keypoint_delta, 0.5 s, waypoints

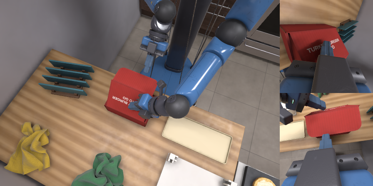R 21 616 353, -28 73 -62, -91 0 41, 0. L -41 667 211, -67 70 23, -62 -71 34, 0. Base. Camera 1675, -1 93 37, 100 1 0

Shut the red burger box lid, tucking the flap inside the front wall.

R493528484504499498496499502 L500500500500500500500500500 B500500500
